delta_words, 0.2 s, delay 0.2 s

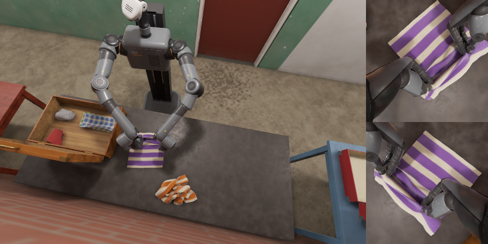R -270 1199 372, 12 68 73, 16 71 -69, 0, tips 16 38 123, 24 51 125, 6 51 125, -13 47 121. L -118 1197 365, -9 67 74, 26 -70 67, 0, tips 15 -37 124, 24 -51 125, 6 -52 126, -13 -47 121. Base. Camera 1999, 2 92 39, 100 -3 0

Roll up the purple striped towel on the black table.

R left 1 up 4 near 2 tipaway 0t501498499i501511501m500516500r498521502 L right 1 up 4 near 3 tipaway 0t502501498i501488500m500484500r498479502 B500500500
